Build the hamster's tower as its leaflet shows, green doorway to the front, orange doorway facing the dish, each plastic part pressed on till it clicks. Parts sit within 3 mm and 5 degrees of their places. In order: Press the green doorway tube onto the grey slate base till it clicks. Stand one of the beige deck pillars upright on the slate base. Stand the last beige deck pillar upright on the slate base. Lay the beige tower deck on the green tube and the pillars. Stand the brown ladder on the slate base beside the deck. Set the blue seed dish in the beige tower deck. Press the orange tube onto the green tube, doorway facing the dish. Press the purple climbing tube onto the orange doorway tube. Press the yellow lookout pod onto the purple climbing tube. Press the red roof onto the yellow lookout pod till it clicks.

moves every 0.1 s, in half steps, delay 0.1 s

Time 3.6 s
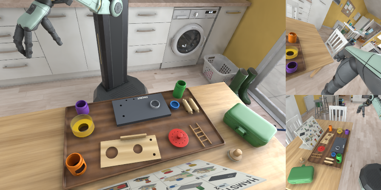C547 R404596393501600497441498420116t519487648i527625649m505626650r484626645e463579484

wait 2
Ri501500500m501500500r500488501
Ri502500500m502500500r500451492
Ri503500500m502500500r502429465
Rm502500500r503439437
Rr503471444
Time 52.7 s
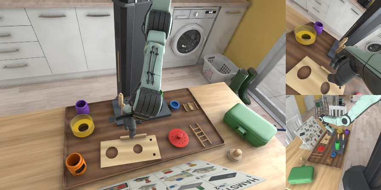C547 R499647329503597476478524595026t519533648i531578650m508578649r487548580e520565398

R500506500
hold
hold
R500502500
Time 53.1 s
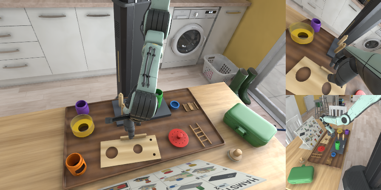C547 R499649330504597476482524595026t519533648i531578650m508578649r487548580e519564397

R502512499502498499500
R503524498
R503530498
R502528499499500498500
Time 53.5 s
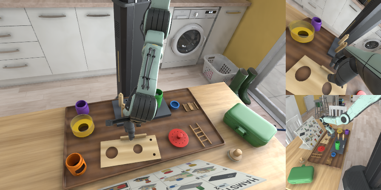C547 R500653329505597477482524595026t519533648i531578650m508578649r487548580e519562394

R502522499
R500516500
R500508500
hold
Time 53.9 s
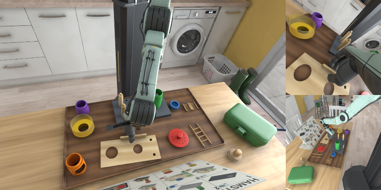C547 R500658329505597476482524595026t519533648i531578650m508578649r487548580e518560392

hold
Rt500501500i499498500
Rt500504500i499495500m500496500
R500500500i500495500
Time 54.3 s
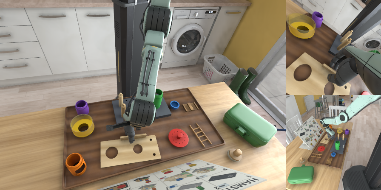C547 R500658329505597476482524595026t519533648i531578650m508578649r487548580e518560392

Rt500504500i500495500
Rt500503500i500495500m500496500
Rt500503501i500495500m500496501
Rt500503501i500494500
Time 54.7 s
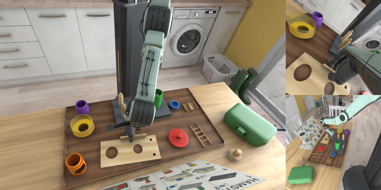C547 R500658329505597476482524595016t520538648i531572650m508574649r487548580e518560392

Rt500504500i500494500m500495500
Rt500506500i500499500m500494500
Rt500507500m500494500
Rt500501499m500495500
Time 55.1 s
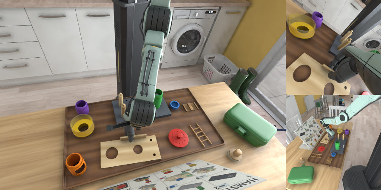C547 R500658329505597476482524595007t520542650i531567651m508567650r487548580e518560392

Rt500506498i499495499m500498499
Rt501514495i499491497m500494496r500500497
Rt502522492i498489496m499492495r500500496
Rt502523492i498489496m499491495
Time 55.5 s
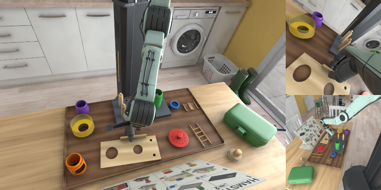C547 R500658329505597476482524595005t520542649i531566650m508566650r487549578e518560392

Rr500500497
Rr500500497
Rr500500497
Rr500500497
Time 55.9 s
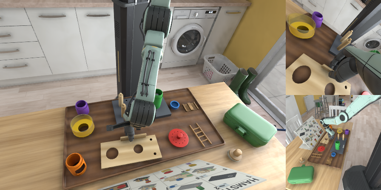C547 R500658329505597477482524595003t519543649i531565650m508566650r487549574e518560392

R500496500r500501497
R500476500500498500500
R501456502498494497500r500501497
R502454506495480489500
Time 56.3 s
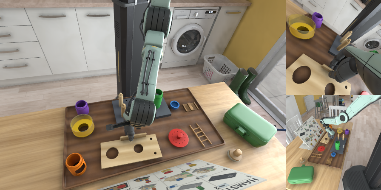C547 R500656329505597477481524595003t519543649i531565650m508566650r487549571e518561393

R500460512493464483500
R499462513490452478500t503521492r500501498
R499464510489444476500
R499466510487440477500
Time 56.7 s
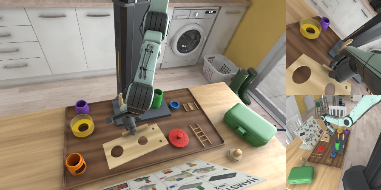C547 R501645331527593475458534584003t519544649i531565650m508566650r487550568e518571407

R501466509486440478500
R503468508487440480500
R502470506486440483500
R502472506486440485500
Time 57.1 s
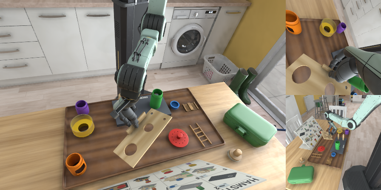C547 R502638333548586483434548558003t520544649i531565650m508566650r487551567e517574412

R504474509484440487500
R505474508484438487500
R505474508483438489500
R505474508483440492500
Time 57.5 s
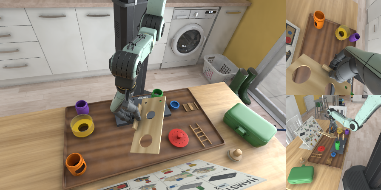C547 R504632336561579500422560516003t520544649i531565650m508566650r487551567e516576418

R508476512484438494500
R509476513483438497500
R510476515482440498500
R511478517480438499500
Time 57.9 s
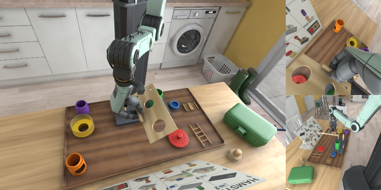C547 R505626339560578519428563472003t520544649i531565650m508566650r487551567e516578422

R512480518481438500500
R511480521483440504500
R514482525482440505500
R515484526480440506500
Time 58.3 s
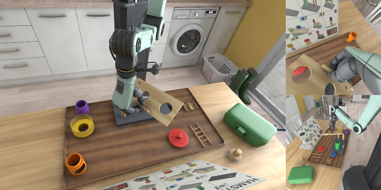C547 R507621344543584534454553429003t520544649i531565650m508566650r487551567e518581429

R515488531481440508500
R517490534480440510500t503520493i497488495r500501500
R517494534482442512500
R517502534483446514500
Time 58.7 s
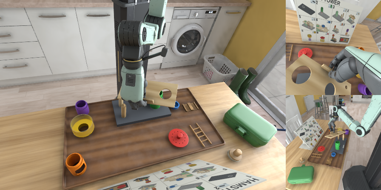C547 R510619351519592535489538408003t520544649i531565650m508566650r487551567e522583439

R515510531484450513500
R513516527486458512500
R513520523488466510500
R508524516493476507500
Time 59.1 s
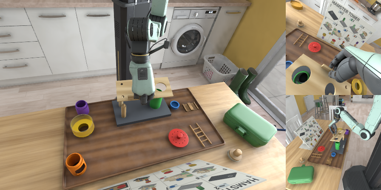C547 R513622357497596527519527406003t520544649i531565650m508566650r487552567e525585450

R504526509495486503500
R502520503498492501500
hold
hold
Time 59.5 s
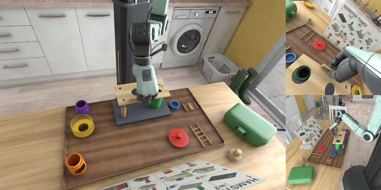C547 R513626359492597523529524407003t520544649i531565650m508566650r487552567e526585452

hold
R500500500496502498500
R500504500487506494500
R498508501481508493500
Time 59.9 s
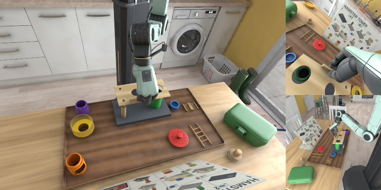C547 R513627358494598521528522406003t520544649i531565650m508566650r487552567e527585455

R498508501488504496500
R500510500
R499512498
R499512498
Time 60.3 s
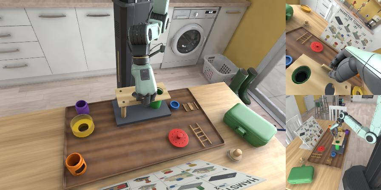C547 R513629358496599514526514404003t520544649i531565650m508566650r487552567e528585458

R500510500
R501510502
R501510502
R500510500
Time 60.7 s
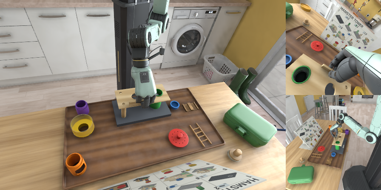C547 R513632358496599514526514404003t520544649i531565650m508566650r487552567e528585459

hold
R500502500
hold
hold
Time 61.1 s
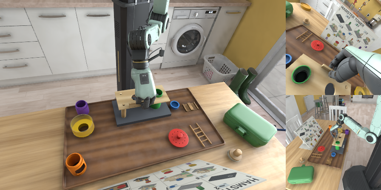C547 R513633358496599514526514404003t520544649i531565650m508566650r487552567e528585459

Rt503518494i498489496
Rt501508498i499495498m500496498
Rt500499500i500501500m500501500
hold
